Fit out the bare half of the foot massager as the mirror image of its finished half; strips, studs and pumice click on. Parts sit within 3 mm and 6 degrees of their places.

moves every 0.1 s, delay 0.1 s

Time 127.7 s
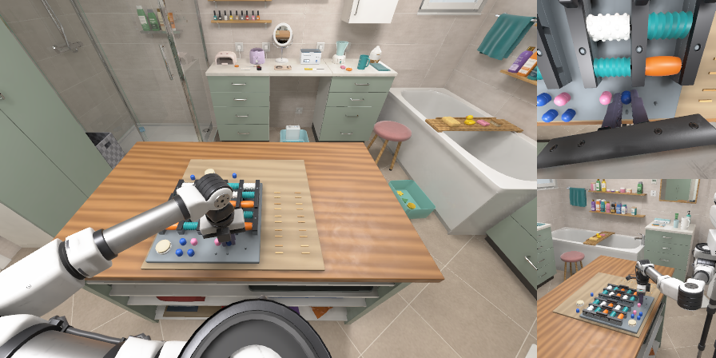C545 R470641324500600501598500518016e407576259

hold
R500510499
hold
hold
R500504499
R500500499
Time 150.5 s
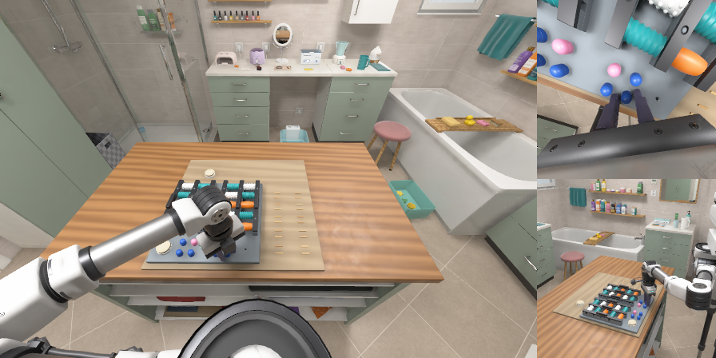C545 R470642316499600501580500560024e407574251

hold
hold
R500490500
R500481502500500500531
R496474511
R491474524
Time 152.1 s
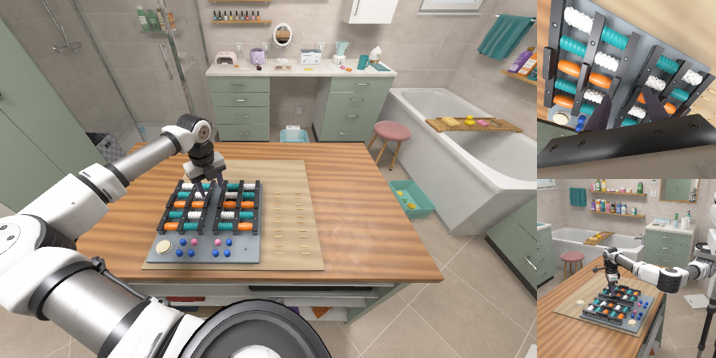C545 R450625368500600499580501560055e415568285

R480502556
R480504556
R481507552
R482508548
R484510540
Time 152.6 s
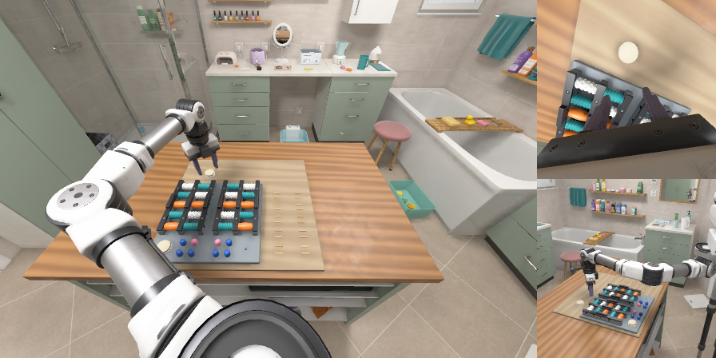C545 R441627395500600499580500560055e428571305

R487513533
R491517522
R495518513
R497515505
R499510501
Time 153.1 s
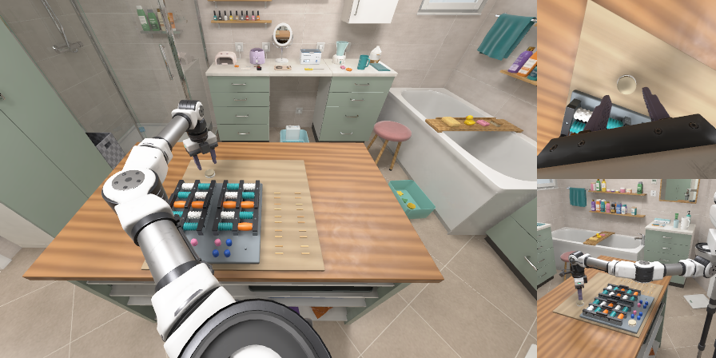C545 R437634405500600500580500560055e436575314

R500505500
hold
hold
hold
R500509500500500499500
R501518500
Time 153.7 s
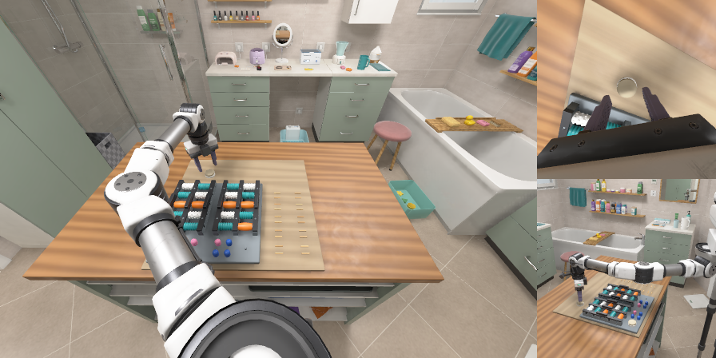C545 R437636405499600500580500560055e436576314

R501522500
R500517500
R500509500
hold
R500500500
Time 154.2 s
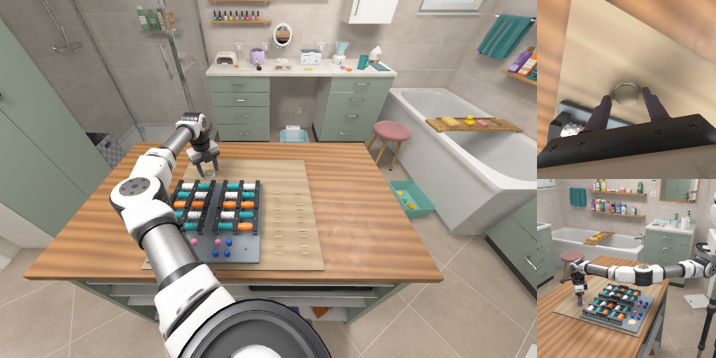C545 R437643405500600500580500560055e436580315

R500500500500500500460
R500500500500500500460
R500500500500500500460
hold
R500500500500500500460
R500500500500500500490
R500500500500500500490
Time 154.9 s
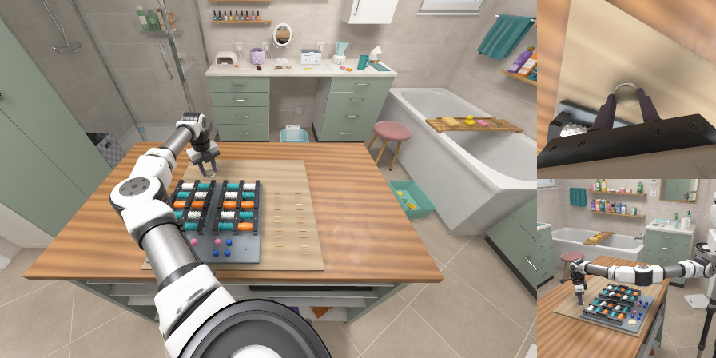C545 R437643405500600500580500560038e436580315

R500500500500500500490
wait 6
R500491499
R501480497
R507468486
R514464473
R521468460
R525475453
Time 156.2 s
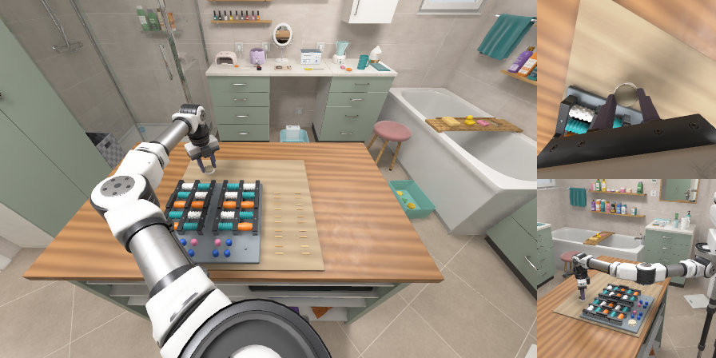C545 R441631398500600501580500560038e428572306

R528483449499500500500
R529487447e477492463
R529491446e480495465
R529494446e483495467
R529497446e486496470
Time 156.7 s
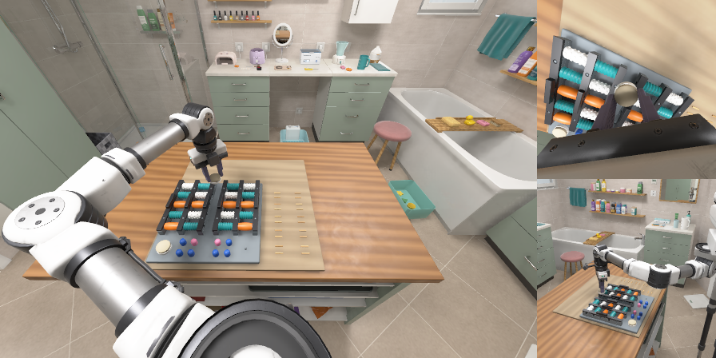C545 R455623373499600501580500560038e417567288

R529498446
R529501446
R529502446
R529505446
R529506447
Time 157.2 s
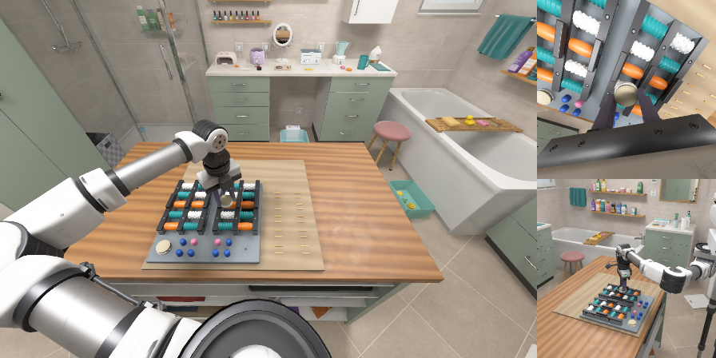C545 R469623346500600501580500560038e411566274

R527508451499500500500
R525510455
R521514462
R517516469
R510518481
